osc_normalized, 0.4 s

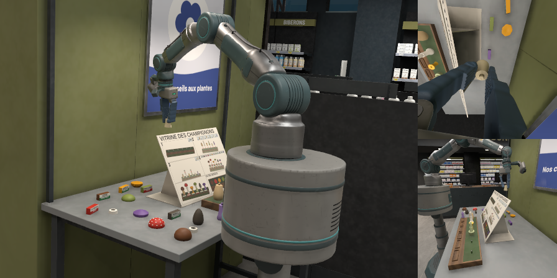R 659 -382 309, -1 -16 -99, 93 -37 5, 21. Base. Camera -357 1223 569, 44 -88 -17, -89 -46 7

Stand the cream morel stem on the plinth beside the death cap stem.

[-0.503, -0.176, 0.019, 0.029, 0.010, 0.423, 0.73, 0.000, 0.000, 0.000]
